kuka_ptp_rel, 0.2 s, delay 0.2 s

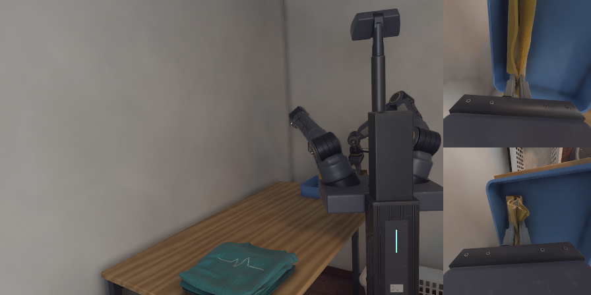R joints -6 63 19 85 107 -52 9, 567 -60 894, 27 -16 -95, -82 48 -32, 8. L joints 7 65 20 66 -44 41 -92, 669 121 893, 28 -16 -95, -82 48 -32, 7. Torso joints 591. Base. Camera -1513 436 1404, 98 14 -15, 13 -99 -8

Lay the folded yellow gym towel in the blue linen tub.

R: PTP_REL {A1 -1.52, A2 1.02, A3 -1.21, A4 1.69, A5 -2.25, A6 0.98, A7 4.30}
R: GRIP(4.2)
L: PTP_REL {A1 1.20, A2 -0.76, A3 -1.16, A4 3.71, A5 -1.15, A6 -4.08, A7 1.13}
L: GRIP(6.3)
